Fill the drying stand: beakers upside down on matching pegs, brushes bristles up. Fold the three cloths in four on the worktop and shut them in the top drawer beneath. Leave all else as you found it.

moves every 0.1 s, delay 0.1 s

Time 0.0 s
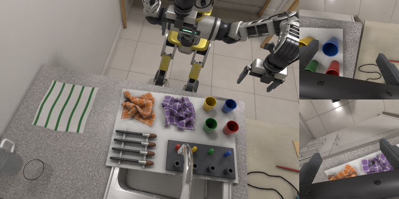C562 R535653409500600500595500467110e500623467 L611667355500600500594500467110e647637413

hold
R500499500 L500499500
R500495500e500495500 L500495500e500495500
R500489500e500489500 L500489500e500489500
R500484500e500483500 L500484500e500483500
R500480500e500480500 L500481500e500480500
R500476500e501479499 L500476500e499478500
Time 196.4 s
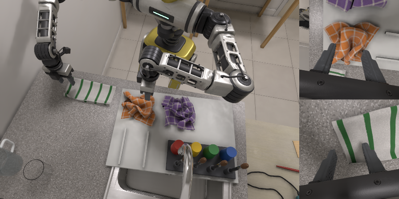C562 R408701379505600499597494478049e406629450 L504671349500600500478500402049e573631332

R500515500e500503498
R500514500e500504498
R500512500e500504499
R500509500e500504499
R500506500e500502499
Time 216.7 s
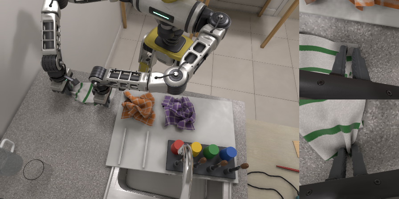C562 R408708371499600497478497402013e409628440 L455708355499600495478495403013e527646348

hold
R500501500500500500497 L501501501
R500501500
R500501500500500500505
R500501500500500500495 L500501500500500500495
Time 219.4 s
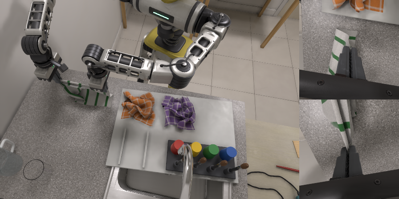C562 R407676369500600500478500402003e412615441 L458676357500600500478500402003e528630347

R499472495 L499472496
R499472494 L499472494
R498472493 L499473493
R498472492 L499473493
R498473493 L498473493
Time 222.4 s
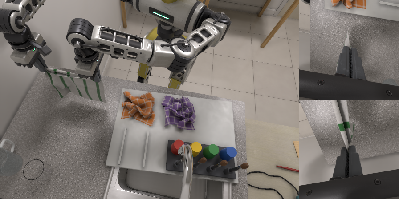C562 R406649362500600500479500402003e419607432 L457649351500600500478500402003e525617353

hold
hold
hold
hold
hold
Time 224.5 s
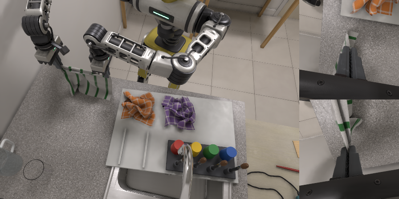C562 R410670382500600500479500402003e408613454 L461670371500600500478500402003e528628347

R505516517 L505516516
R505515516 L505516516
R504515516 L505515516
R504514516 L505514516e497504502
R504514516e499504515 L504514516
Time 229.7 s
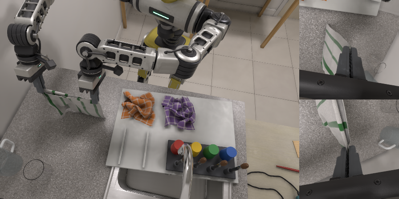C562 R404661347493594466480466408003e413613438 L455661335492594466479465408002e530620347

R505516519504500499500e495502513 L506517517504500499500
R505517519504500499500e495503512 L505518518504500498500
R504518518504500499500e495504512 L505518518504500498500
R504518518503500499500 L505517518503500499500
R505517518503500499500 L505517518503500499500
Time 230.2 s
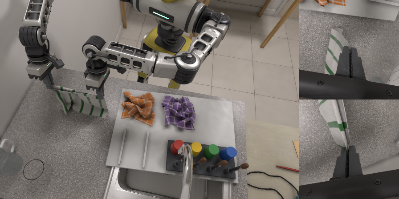C562 R406670356494596473480472406003e410615444 L457670345494596473479472406002e531625346

R505517518504500499500 L506518518503500499500
R504517519504500499500 L505517518504500499500
R505517518503500499500 L505517518504500499500
R505517518503500499500 L505517518503500498500
R504516518504500499500 L506516517503500498500
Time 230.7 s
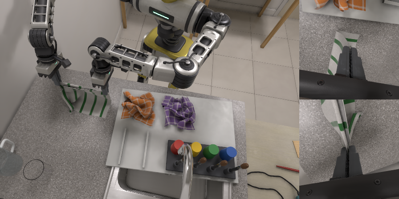C562 R408680366495598478479478405003e408618451 L459680355495598479479478405002e531631345

R504515517504500499500 L505515517503500499500e500505500
R504515517503500499500 L505515517503500499500
R505515517503500499500 L505515517504500499500
R505514517504500499500e498502509 L505515517504500499500
R505515517504500500500e499500506 L506515516503500499500
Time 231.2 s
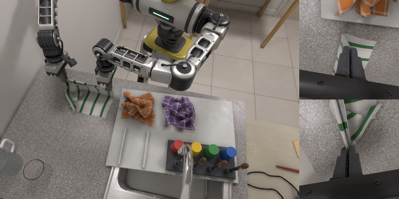C562 R410688376497599484479484404003e406621456 L461688365496599485478484404002e530635345

R504515517503500500500 L505515517503500499500
R504515517503500499500 L505515517504500498500
R504514517504500499500 L505515517504500498500
R504514517504500499500 L505515517503500499500
R505514517503500499500 L505514516503500499500
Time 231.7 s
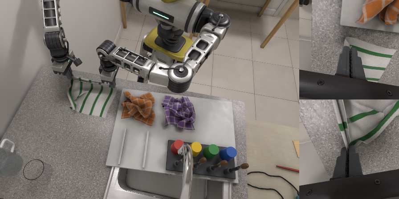C562 R412696385498600491479491403003e405623460 L463696374498600491478491403002e529640346

R504514516503501499500 L505513515503500499500
R503512514503501499500 L504512515503500499500
R504511513503500499500 L504511513503500499500
R503510512503500499500 L504510512503500499500
R503509511503500500500 L504509510502500499500
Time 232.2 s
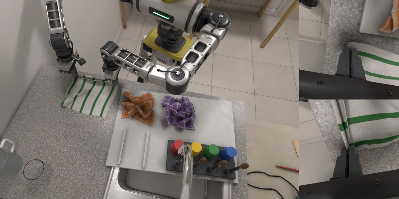C562 R414703393499600496478496403003e405625463 L465703382499600497478497402002e528645347

R502507510502500500500 L503508509502500499500
R502506508502500499500 L502507508
R501505506 L502504506501500500500
R501503504 L502502503501500500500
L501502501
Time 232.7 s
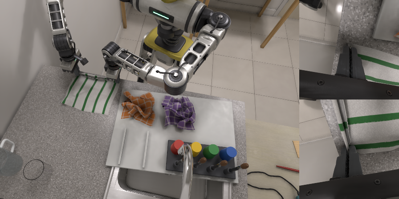C562 R415706398500600499478500402003e404627465 L466706386499600499478499402002e527647348

hold
hold
R499499500 L500499500
R499497499 L500497499
R499494498 L500494498
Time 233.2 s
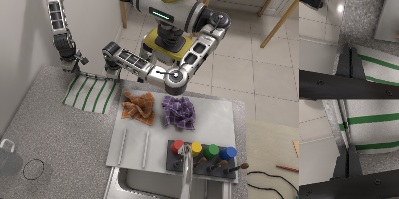C562 R415706398500600499478500402003e404626465 L466706386500600500478500402002e527647348

R499491497 L500491497
R499488496 L499489496
R499487495 L499488495
R498487495 L499487494
R497487494501500500500e501492495 L498486493
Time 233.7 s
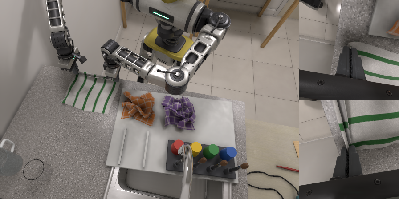C562 R415700396500600500478500402003e405625464 L466700384500600500478500402002e528644347

R497486492e501492493 L497486492
R497486490e501493492 L497487490
R496487489e501495491 L497487489
R496488488e502493489 L497487488501500499500
R495489487501500500500e502494487 L496489487
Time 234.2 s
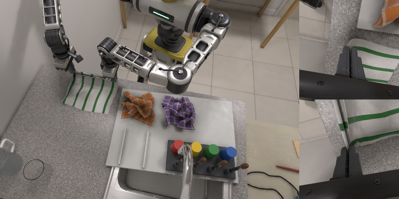C562 R413692390500600500478500402003e406621460 L464692379500600500478500402002e529640346

R495491486502500500500 L496492486501500499500
R495494485 L495494485502500499500
R495495485502500500500 L495495484
R495496486502500499500 L496496485502500500500
R495497488502500499500 L497497488502500500500
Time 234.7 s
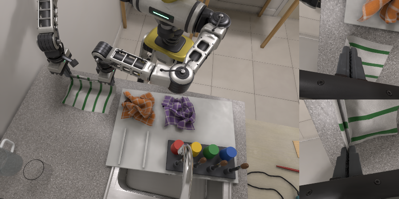C562 R411689382501600504478504402003e407619451 L462689371501600504478504403002e530639345

R496498492 L497498492
R498498495501500500500 L498499495
R499499498 L499499498500500499500
hold
hold
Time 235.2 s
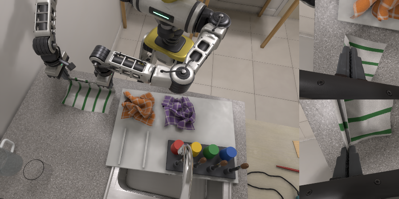C562 R410688379501600505478505403003e408619447 L461688368501600505478505403002e530639345

L501500500
R500500500
R499501498501500500500 L500501498501500500500
R498502497502500500500 L499503497502500500500
R497504494503500500500 L498505494503500499500
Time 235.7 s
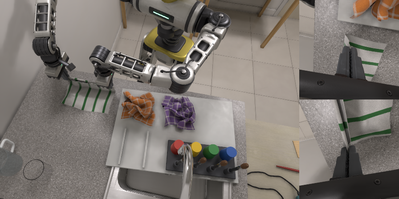C562 R410689379502600506478507403003e408619446 L461689367501600506478506403002e530639345

R496506491504500499500 L497506491504500498500
R495507489505500499500 L496507489505500498500
R495508488505500499500 L495508488505500498500
R495509488505500499500 L495509488505500499500
R495510490505500499500 L496510489505500499500
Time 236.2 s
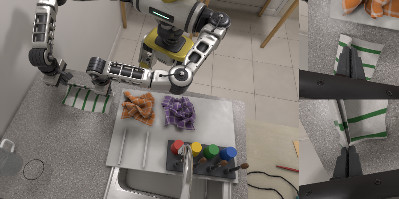C562 R408693373503599515478515404003e412623435 L459692361503599515478515404002e529642346

R496511491505500499500 L496511490505500499500
R496511491504500499500 L496512491504500498500
R496512492504500499500 L497512492503500499500
R496512493503500499500 L497512493503500499500
R497511494503499499500 L498512493503500499500
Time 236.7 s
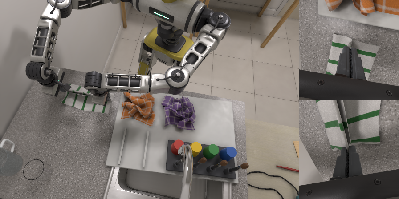C562 R406699368505597523478523405003e417629424 L457699357505597523479523405002e527646348

R497511494502499500500 L498511495502500499500
R498510496502500500500 L499510496
R499509497 L499509496501500500500
R499507498 L499507497
R499506498 L499506498
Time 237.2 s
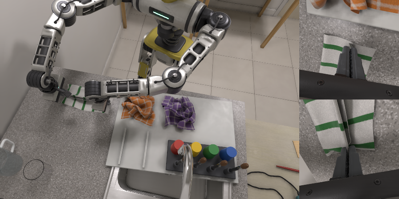C562 R406704366506597526479526406003e420633419 L457704354505597526479526406002e525649350

R499504499 L500505499
R499503499
hold
R500501500 L500501500
hold
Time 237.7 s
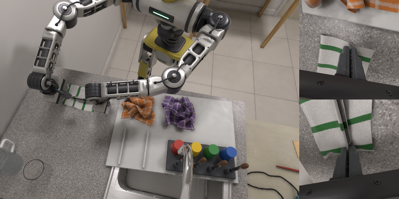C562 R405705365506597525479526406003e421634419 L456705354505597525479526406002e525649350

hold
R500500500500500500531 L501500500500500500532
hold
hold
hold
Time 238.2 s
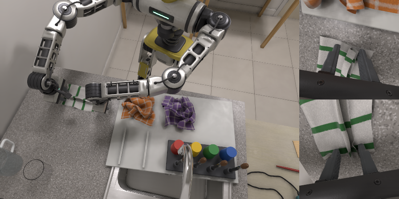C562 R405705365506597525479526406034e421634419 L457706354505597525479526406034e525649350

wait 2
R500500499498500501500 L499500499498500500500
R500500498496500501500 L499500498496500501500e500495498
R499501497493500502500 L499500497494500502500e502495496
R498502496490500503500 L499501496491500502500
R498502494488500503500 L499502494489500503500
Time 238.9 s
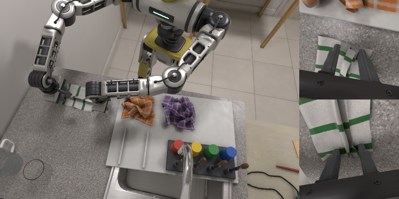C562 R405706364504598518479518404034e417632424 L456706353504598518478519404034e526648349

R498501493488500503500 L498502493488500504500
R498501491491500502500 L498501492490500503500
R497500490494500502500 L497500491493500502500
R497500489496500501500 L497500489496500501500
R498500488 L497501489
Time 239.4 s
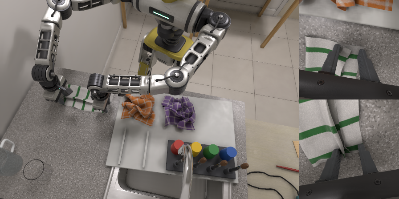C562 R404706360500600501478501402034e415631428 L455706349500600501478501402034e527646348

R497501488 L497500489
R496501488 L497500489
R496500489 L497500489
R497498489500500500503 L497500489
R499496492 L498498490
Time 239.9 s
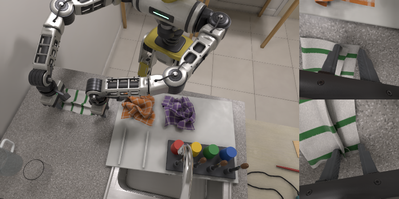C562 R402706353500600500478500402034e419634421 L454706342500600500478500402034e526646349

R500492495500500500508 L499495493500500500503
R501486499 L501490497
R502482503500500501513e497486506 L504486500500500500503
R503481507500499500500e495484509 L507483502
R504481508500497500500 L509481504e508488491
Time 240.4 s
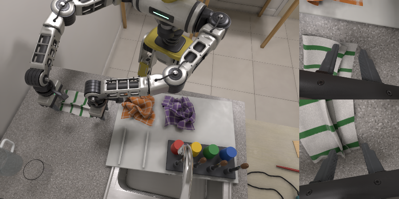C562 R403700352500600500479500402047e419629422 L455702340500600500478500402039e527643348

R504484510500493500500 L510480507e509487491
R505487511500490500500 L511480509e511489491
R506490512500487500500 L513481510e513490490
R506492512501485500500 L515482512
R505492512500485500500 L516481512
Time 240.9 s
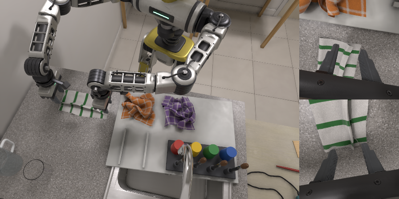C562 R406692358500600500496500400047e415624429 L461691345500600500478500402039e534637343

R505492512500485499500 L515482512
R505492512500485499500 L514484512
R506493512501484500500 L512486510
R506493513501485500500 L508490507
R505493512500485500500 L505494504
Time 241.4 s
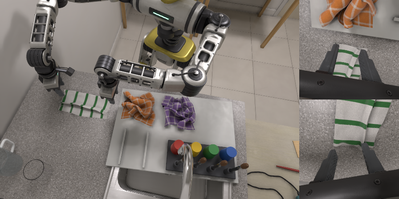C562 R408688365500600500525500403047e411622437 L468682351500600500478500402039e539634340

R504494511500486500500 L502498502
R504494509500488500500e498493509
R503495507500492500500
R502497504500495500500
R501500502
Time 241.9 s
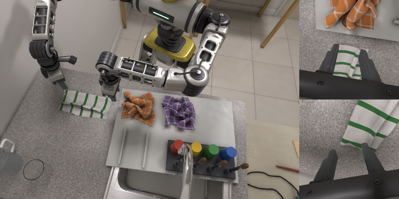C562 R410685370500600500545500411047e410619442 L469681352500600500478500402039e539633340

hold
hold
hold
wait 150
R499501498500502500500 L499501499
R498502496500504500497 L497503497
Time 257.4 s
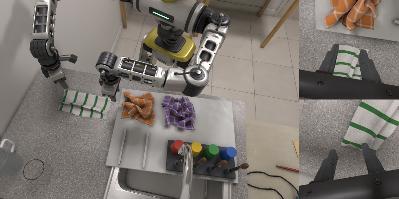C562 R410685370500600500545500411047e410619442 L469681352500600500478500402039e539633340

R496505491500507500500 L493507494
R495508487500511500500 L490510492500500500497
R494510485501514500500 L488512491
R493510483501516500494 L487513489
R492510482500517500500 L487513489
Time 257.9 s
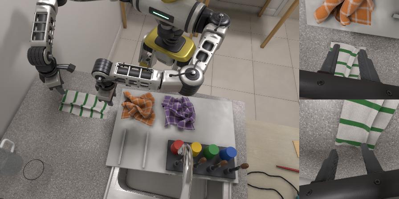C562 R407689363500600501525501403038e413622433 L463687347500600501478501402036e535636342

R492510482500516500497 L487514489500500500497
R493511482500516500500 L486513489
R493511482500516500497 L486513488
R492510482500516501500 L487514489
R493511483500515501500 L488514490
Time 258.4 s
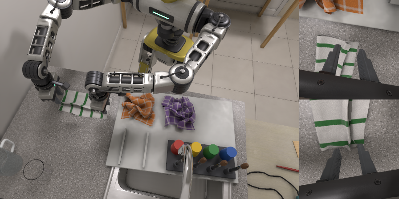C562 R404695353500600502494502400032e419628422 L457694341501600501478501402033e528640347

R495512486500513500500 L490513491500500500500
R496512490500510500500 L492514494501500500497
R497513495 L495515497
R499514498500502501500 L497515499
R499513500 L499514500
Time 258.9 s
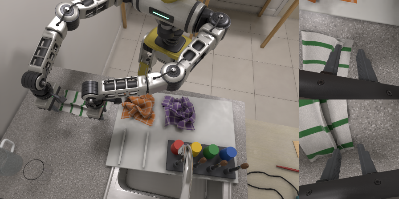C562 R402702348500600502479502402032e424634415 L453702338501600502478502402030e523644351

R500512501 L500512501
R500509501 L501508501
R500505500 L500505500
hold
hold
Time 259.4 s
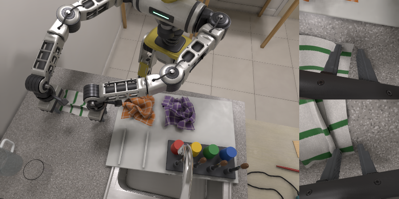C562 R402706349500600502478502402032e424636415 L453706338501600502478502402030e523646351

hold
R500499500 L500499501
R500498501499500500500 L500497501
R501495502 L501495501499500500500
R501493503 L501494502
R501494504499500500500 L501495504499500500500
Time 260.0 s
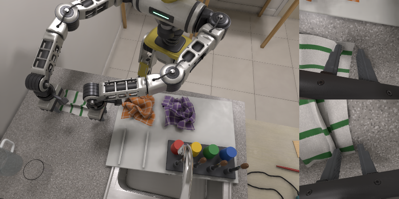C562 R402704349500600501479501402032e422635417 L453704339500600501478501402030e524645351

R502497506 L502496506
R502500507 L502499506
R502502506 L501503505
R501504504 L500505504e501499500
R501505502 L500505503
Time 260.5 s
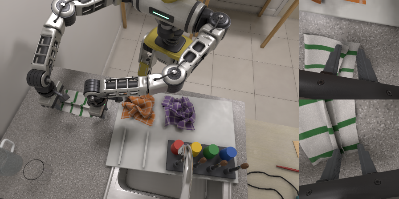C562 R403704352500600500479500402032e419633421 L454705342500600500478500402030e525645350

R500505501 L500503501
R500503500 L500503500
hold
hold
hold
R500502500 L500501501
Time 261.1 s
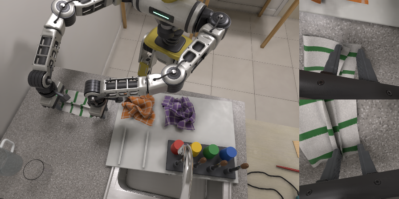C562 R403705352500600500479500402032e419633421 L454706342500600500478500402030e525645350

R500503500501500500500 L500502501
R500503500502500499500 L500504500501500500500
R500504500502500499500 L500505500
R500505500502500500500 L500505500502500500500
R500505500503500500497 L500504500
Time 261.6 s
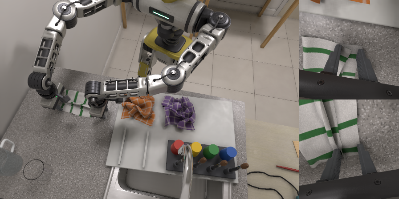C562 R403707352501600503479503402032e421635419 L454708342500600502478502402030e525646350

R500503500 L500503500
R500503500501500499500 L500503500
L500502500501500499500
hold
L500502500500500500500
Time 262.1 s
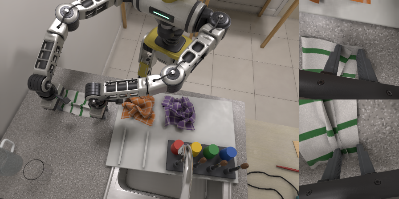C562 R403708352501600505479505402029e422636417 L454708342501600503478504403030e524647351

hold
hold
hold
R500502501500500500507 L501502501500500500506
R501502503499500500512 L501502503500500500511
R501503504 L501502503
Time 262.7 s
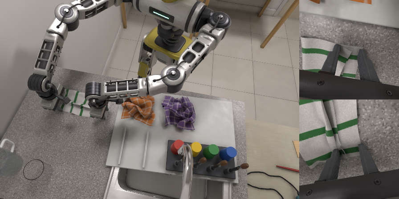C562 R403708353501600504479505402041e421636418 L454708343500600503478503403041e525647350

R500503504499500500505 L501502503499500500506
R501502504 L501502503
R501503503500500501506 L501502503500500500505
R500503503 L501502503
R500503504499500500506 L501502503500500499506
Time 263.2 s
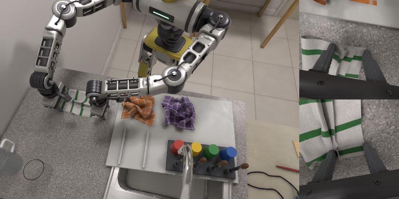C562 R404708354500600503479503402052e419635421 L454708344500600502478502402052e526647349

R500503504 L501502503
R500503504500500500506 L501502503500500500505
R501503504 L502502503
R501503504499500500505 L502502503500500500506
R501503504 L501502503
